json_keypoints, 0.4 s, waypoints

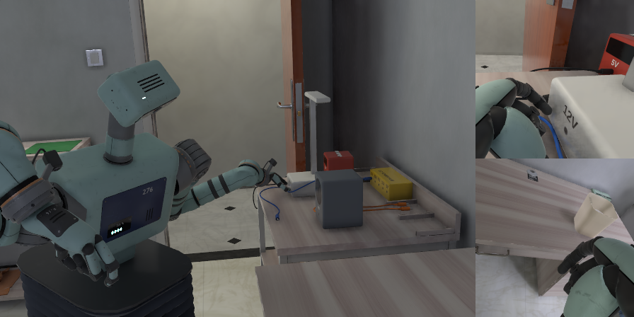R 507 -335 273, -14 24 -96, 98 14 -10, 37, tips 13 5 95, 12 73 96, 5 37 62. L 119 708 24, 59 55 -59, 68 -73 0, 38, tips 12 -5 95, 13 -74 96, 5 -36 62. Base. Camera 1030 -632 574, -63 73 -26, 77 64 -6
{"right": {"points": [523.6, -363.6, 388.5, 478.9, -338.6, 276.2, 535.4, -330.5, 270.3], "thumb": [12.5, 4.9, 95.1], "index": [12.2, 73.3, 95.9], "middle": [4.7, 36.5, 62.3]}, "left": {"points": [47.8, 641.8, 94.6, 138.4, 686.6, 23.8, 99.1, 728.9, 23.8], "thumb": [11.9, -4.6, 95.1], "index": [12.5, -73.8, 96.2], "middle": [5.2, -36.2, 62.1]}, "base": [0.0, 0.0, 0.000]}

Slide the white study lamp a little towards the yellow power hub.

{"right": {"points": [523.0, -364.5, 388.5, 478.3, -339.5, 276.2, 535.0, -331.4, 270.2], "thumb": [12.7, 4.9, 95.0], "index": [12.3, 73.4, 95.9], "middle": [5.0, 36.6, 62.7]}, "left": {"points": [71.9, 663.5, 95.0, 162.5, 708.4, 24.2, 123.3, 750.6, 24.2], "thumb": [13.0, -5.1, 95.7], "index": [12.8, -73.9, 96.3], "middle": [5.2, -36.2, 62.0]}}
